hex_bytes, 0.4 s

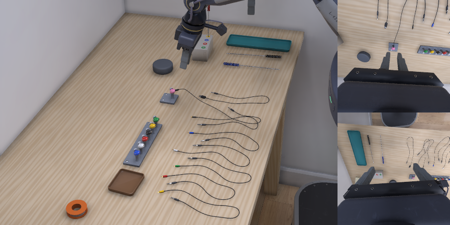R 223 757 1614, 0 100 0, -18 0 -98, 110. L 8 894 1496, -20 98 7, -31 0 -95, 20. Camera 1844, -3 59 81, 100 5 0

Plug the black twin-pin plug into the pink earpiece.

done
